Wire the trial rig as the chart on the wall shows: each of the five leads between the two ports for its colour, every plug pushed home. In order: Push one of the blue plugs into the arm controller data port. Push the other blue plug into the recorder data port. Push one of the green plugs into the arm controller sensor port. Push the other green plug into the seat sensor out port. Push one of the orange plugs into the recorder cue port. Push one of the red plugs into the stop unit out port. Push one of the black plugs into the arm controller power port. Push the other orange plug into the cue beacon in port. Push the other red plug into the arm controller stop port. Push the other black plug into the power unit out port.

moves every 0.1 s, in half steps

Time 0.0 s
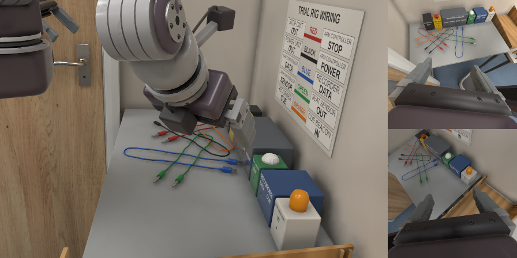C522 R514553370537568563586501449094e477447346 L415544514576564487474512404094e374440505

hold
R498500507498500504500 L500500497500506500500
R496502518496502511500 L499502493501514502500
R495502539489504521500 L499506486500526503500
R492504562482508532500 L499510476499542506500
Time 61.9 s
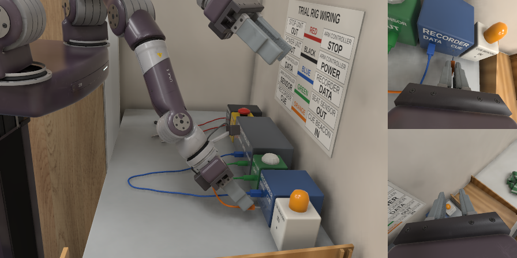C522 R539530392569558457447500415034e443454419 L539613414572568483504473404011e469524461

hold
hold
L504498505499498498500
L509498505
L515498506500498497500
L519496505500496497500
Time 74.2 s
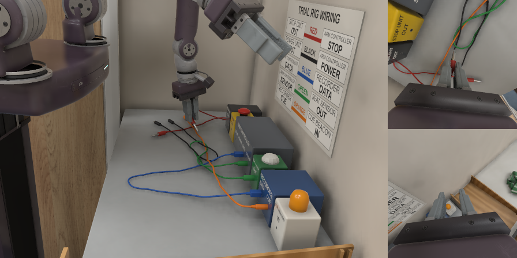C522 R539530392569558457447500415034e443454419 L508606520517598507421518441013e491481516

L518504507504450466500
L519506505500450464500
L521506504497452464500
L522508506496452462500
L525512506492454461500
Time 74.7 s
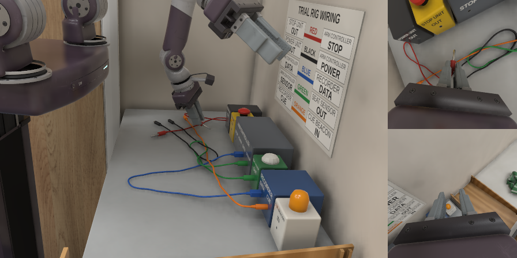C522 R539530392569557457447500415034e443454419 L515609521542588520467535413013e492488511

L528514506488456459500
L530518507487458457500
L535518506487464460500
L536518505488474471500
L528514504491484482500
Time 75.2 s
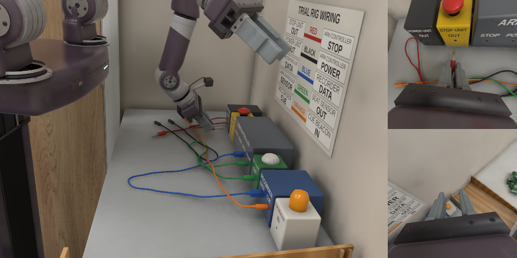C522 R539530392569557457447500415034e443454419 L524614523561574527508528404013e495502507

L517508502
L508502501500498497500
hold
hold
hold
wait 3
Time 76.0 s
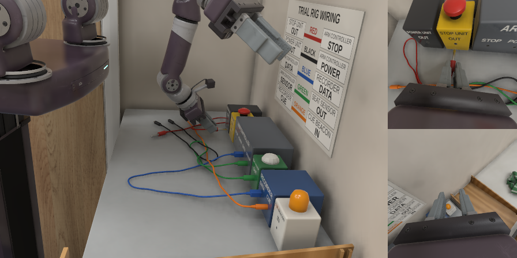C522 R539530392569557457447500415034e443454419 L526615523563573528510528404013e496504506

hold
L500498500
L504498502
L510498503499502498500
L515498503
L517498502500502500500
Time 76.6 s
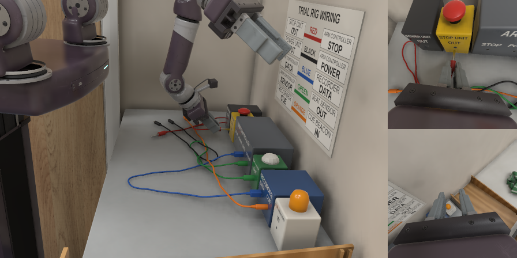C522 R539530392569557457447500415034e443454419 L529615524563573527509527404013e496504508

L516498501
L511498501
L506498501
L503498500
hold
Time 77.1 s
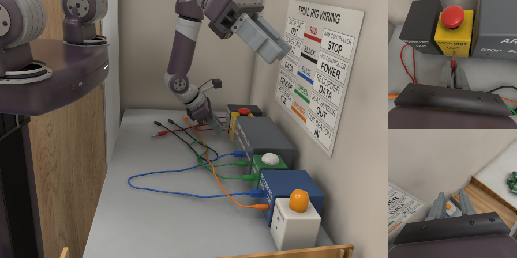C522 R539530392569557457447500415034e443454419 L532614524563573527509527404012e496504508

hold
hold
Re494510502 L503498500
L508498501
L515498503
L524496502
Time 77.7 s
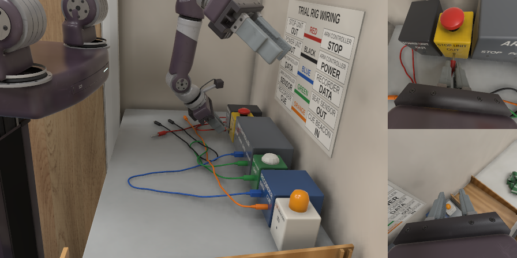C522 R539530392570557457447500415034e442456419 L533615524563573527508527404012e496504509

L531498504500500497500
L531498504
L534496504
L535498503
L522500503
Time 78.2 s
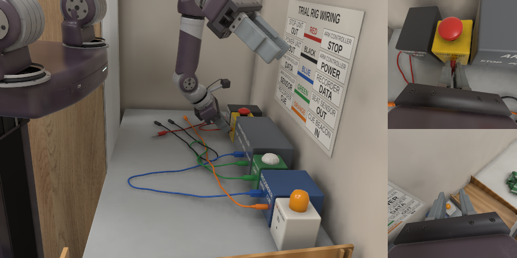C522 R538530392570557457447500415034e442456419 L538614524562574527509527404012e497504509

hold
hold
L511498501
L504498502
L498498501
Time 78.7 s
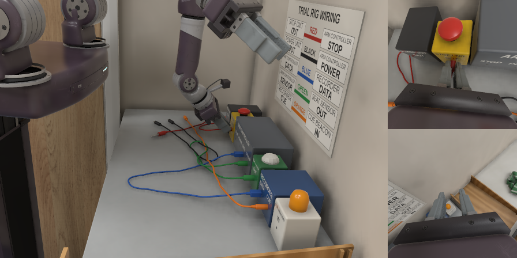C522 R539530392570557457447500415034e442456419 L538614524563573527509527404012e497504509

L493498501
hold
hold
L493500501500500500522
hold
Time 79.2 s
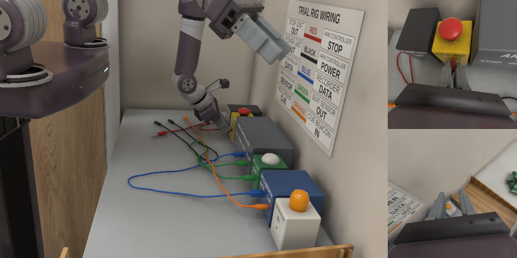C522 R539530392569557457447500415034e442456419 L538614524564572526509527404017e497504509

hold
hold
L497496500
L490486497
L481470492
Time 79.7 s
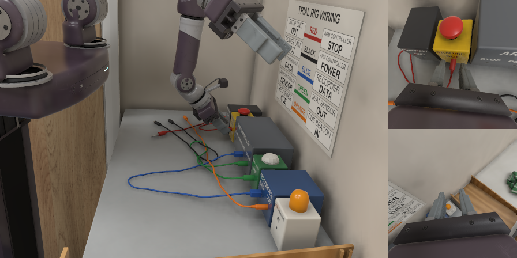C522 R539530392569557457447500415034e442456419 L536613524564573526509527404034e496503509

L470442488
L460424488502494499500
L458436505504476489500
L459458522508456478500
L465478530510446474500
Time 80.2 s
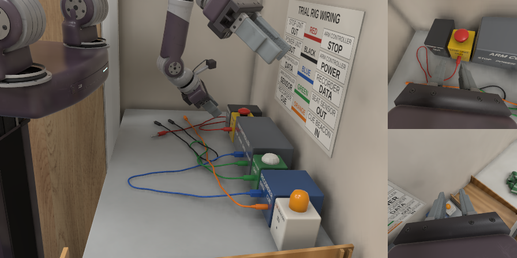C522 R539530392569557457447500415034e442456419 L526598524564566539527528408034e490491501

L466488534510444474500
L467492536509444475500
L464496535510442477500
L463500537508442478500
Re500498500 L463502534507442480500e503534485
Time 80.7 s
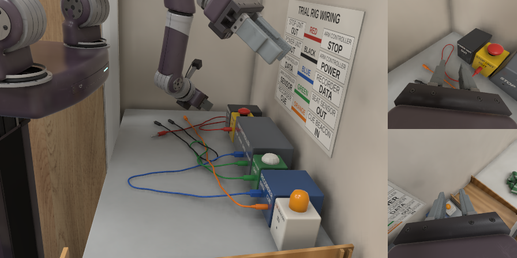C522 R539530392569557457447500415034e442456419 L517597534546550573575522438034e490500491

L463502534507440480500e506532495
Re500500500 L462504532505440481500e510528503
L460506531503440485500
L462508529502442486500
L461512528499440486500
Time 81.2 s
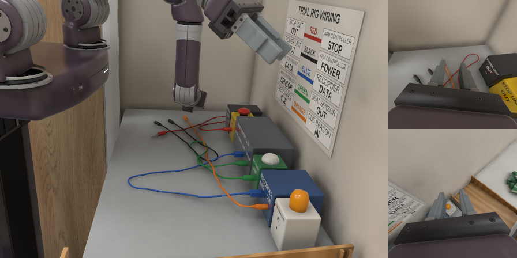C522 R539530392570557457447500415034e442456419 L508599542507543590599509488034e493507493

L458514527497440487500
L458516527496442488500
L458518525494442489500
L457522523491440489500
L460528523490442490500
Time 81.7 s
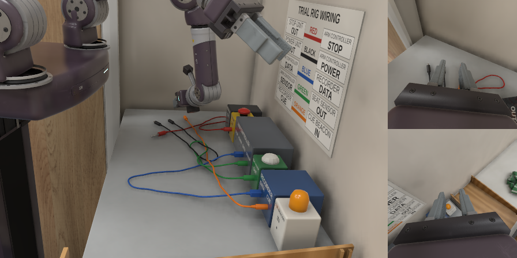C522 R539530392570557457447500415034e442456419 L497604549462549579590499544034e499511506

L460534523488446491500
L463538521487454493500
L471536518491470495500
L481528512496484498500
L488514504
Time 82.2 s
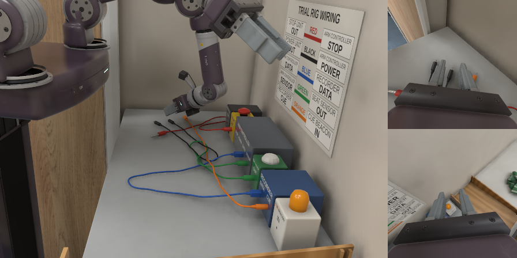C522 R539530393570557457447500415034e442456419 L489614555440557556568500573034e501516520

hold
L499498498
L500498500499500498500
hold
hold
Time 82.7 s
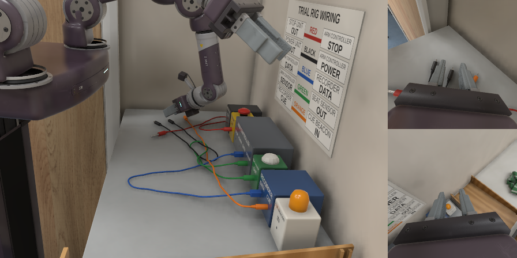C522 R539530392569557457447500415034e442456419 L489614555440558556568500573034e501516520

hold
L499502498500506500500
L502508496500512500500
L505514496500520500500
L508518497500526500500
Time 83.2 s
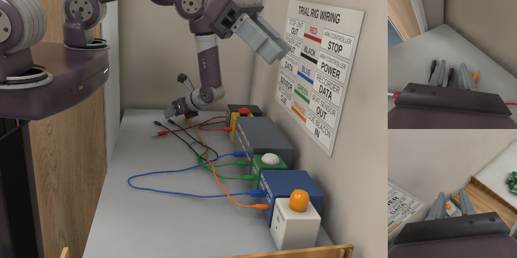C522 R539530392569557457447500415034e442456419 L489616554445558561574500567034e501518518

L505520496500522500500
L503522498502514499500
L502516499
L499508498500502500500
hold
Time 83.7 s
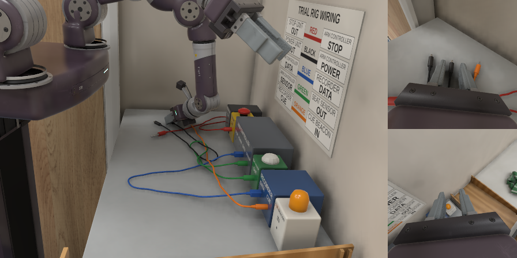C522 R539530392569557457447500415034e442456419 L491621554452557567582500558034e501522514

L497500500
hold
hold
L497502500
L497504500
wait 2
L498504501497500500466
hold
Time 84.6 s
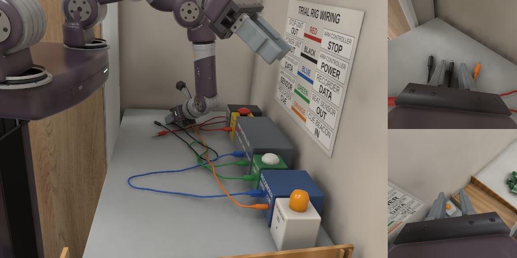C522 R539530392570557457447500415034e442456419 L491621554453557568582499558022e501522514

L494504499
hold
hold
hold
hold
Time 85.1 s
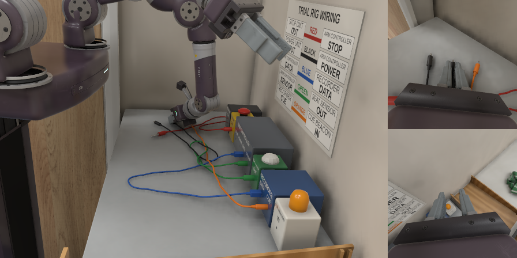C522 R539530392569557457447500415034e442456419 L491621554453557568582499557011e501522514

L493490498498502501500
L497474492498506501500
L513454480500522503500
L523446464501538507500
L530454454502550509500
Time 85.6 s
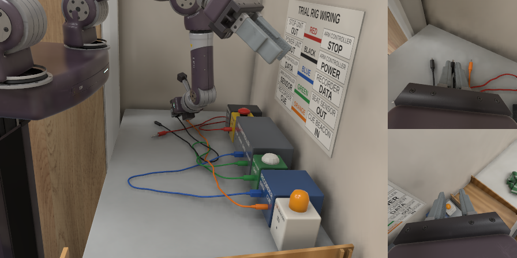C522 R539530392569557457447500415034e442456419 L494612548467556576592502538011e499514507

L535470448503556508500
L536482445503558508500
L536488445503558508500
L537494443503558508500
Re500498500 L538498441502558506500e462500448
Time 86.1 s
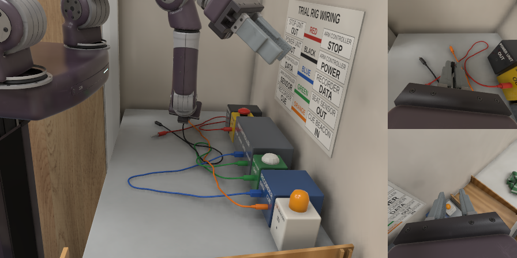C522 R539530392569557457447500415034e442456419 L505608532509552585598510484011e492510488

L536500439502560509500e462502454
L536502439503560508500e467502460
L538504438503558508500
L537506436503558508500
L538506435503560508500
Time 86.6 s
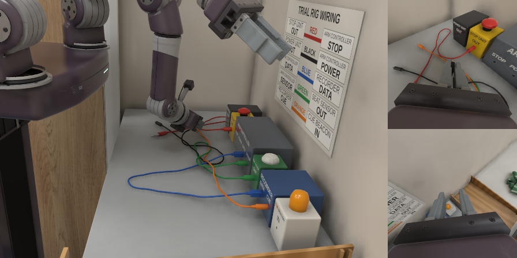C522 R539530392569558457447500415034e442455419 L515609514550551570573518434011e482511477

L538506435503560508500
L540506434503560508500
L543508434503558508500
L548512435503558508500
L552512440502556506500
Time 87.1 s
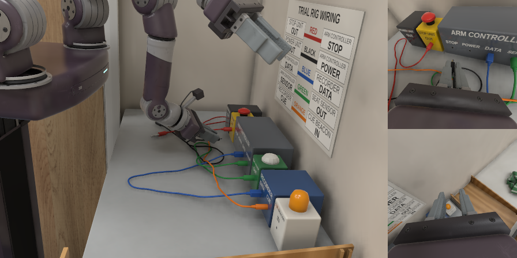C522 R539530392570557457447500415034e442455419 L526611497575553540531526408011e480513475

L545510457502540503500
L534508479501522502500
L521506494500510500500
L510502500500504500500
L504498502
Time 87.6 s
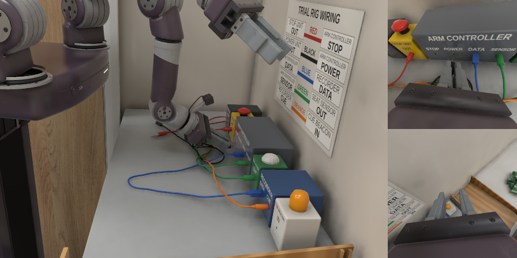C522 R539530392569557457447500415034e442455419 L534614491580554525511528405011e483514479

L501498502
hold
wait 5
L504498502
L510496503500502500500
L516496501
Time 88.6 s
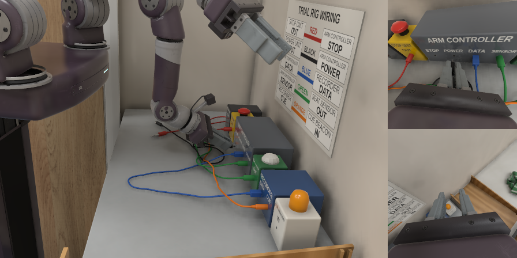C522 R539530392569557457447500415034e442455419 L536614491581554524510528405011e484514480

L520498503
L517498502
L511498501
L507498502
hold
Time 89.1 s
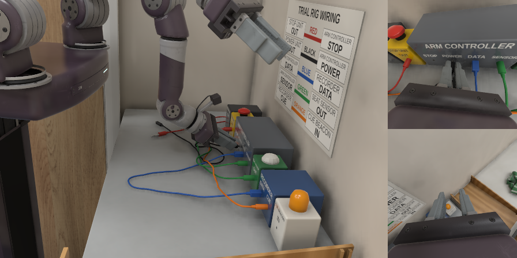C522 R539530392570557457447500415034e442455419 L539613491580555524510528404011e485514481

hold
L510498503
L517498502
L521498504
L524498504
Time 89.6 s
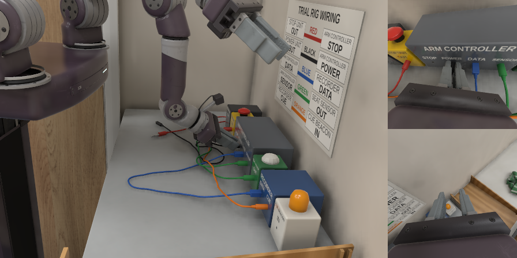C522 R538530392570557457447500415034e442456419 L541613491580555524509528404011e486514482

L518498504
L517498502499500496500
hold
hold
L511498501
L506498501
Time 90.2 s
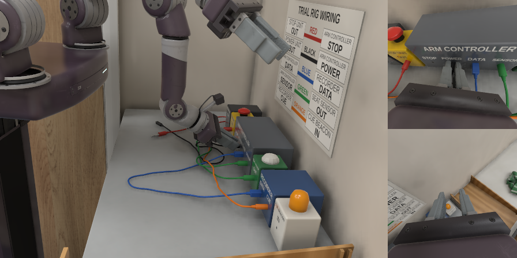C522 R539530392570557457447500415034e442456419 L541613491580555524509528404011e486514482

L498498501
L494498502
hold
hold
hold
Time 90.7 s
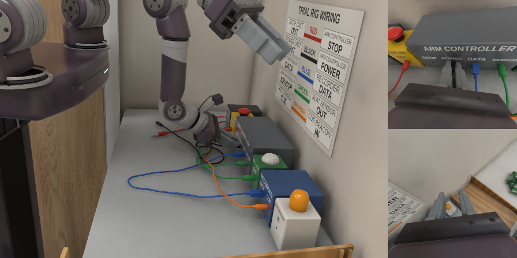C522 R539530392569558457447500415034e442455419 L541613491581554524510527404011e486514482

hold
L493498501500500500523
hold
hold
L498498501
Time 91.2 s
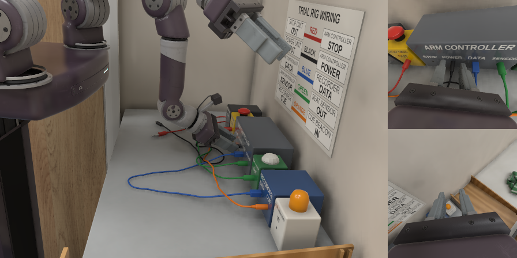C522 R539530392570557457447500415034e442455419 L540613491581554523509527404034e485514482

L498496501
L489486499
L476472496500498500500
L460452503500490497500
L448442518499478493500
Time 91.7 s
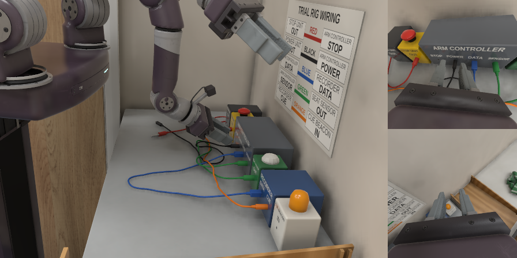C522 R539530392569558457447500415034e442455419 L533606492580553528515527405034e482508480

L451456548499460488500
L460478576497444487500
L468494586497438487500
L469498587497436487500
L466500587497436487500
